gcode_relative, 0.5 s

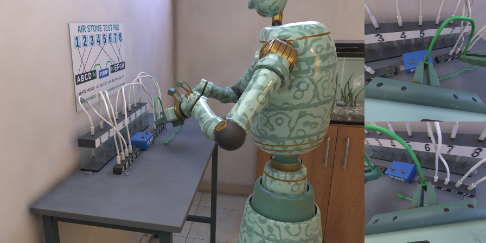R 522 -22 894, 75 32 -58, 45 -89 8, 10. L 515 126 911, 80 -34 -49, -44 -89 -9, 10. Base. Camera 116 1405 1304, 22 -93 -28, -97 -23 0

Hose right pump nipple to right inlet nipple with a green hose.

T1 G91 G1 X48.2 Y25.3 Z-17.9 A7.5 B-4.9 C-5.6 S0.0
T2 G91 G1 X47.6 Y-22.0 Z-16.9 A-7.6 B-4.7 C5.3 S0.0
